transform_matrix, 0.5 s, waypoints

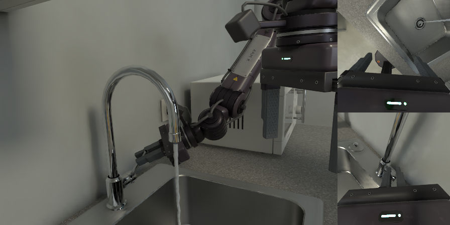R 689 -421 118, 90 -19 -39, -1 -91 41, 11. L 515 -65 257, 0 0 -100, 0 -100 0, 110. Camera 738 193 372, -20 -95 -22, -97 22 -5
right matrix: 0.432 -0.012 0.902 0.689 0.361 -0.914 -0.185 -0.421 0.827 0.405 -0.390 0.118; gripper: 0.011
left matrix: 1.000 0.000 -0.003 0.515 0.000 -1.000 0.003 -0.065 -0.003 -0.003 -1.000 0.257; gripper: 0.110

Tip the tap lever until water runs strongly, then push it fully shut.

right matrix: 0.461 0.002 0.887 0.690 0.329 -0.929 -0.169 -0.422 0.824 0.370 -0.429 0.121; gripper: 0.000
left matrix: 1.000 0.000 -0.002 0.514 0.000 -1.000 0.002 -0.064 -0.002 -0.002 -1.000 0.258
